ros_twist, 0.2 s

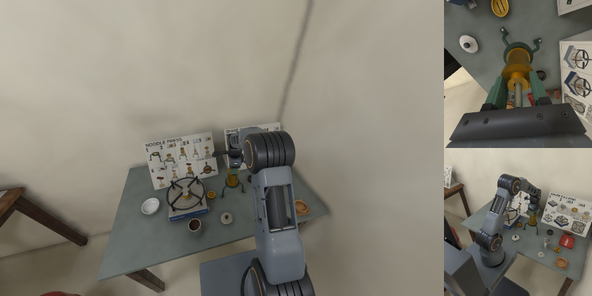R 546 -29 206, -1 0 -100, 99 -14 -1, 42. Base. Camera 23 148 803, 75 -16 -64, -21 -98 0

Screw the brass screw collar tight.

twist: {linear: {x: 0.000, y: 0.002, z: -0.001}, angular: {x: 0.00, y: 0.00, z: 0.71}}
gripper: {position: 0.002}
cmd_vel: {linear: {x: 0.000, y: 0.000}, angular: {z: 0.00}}
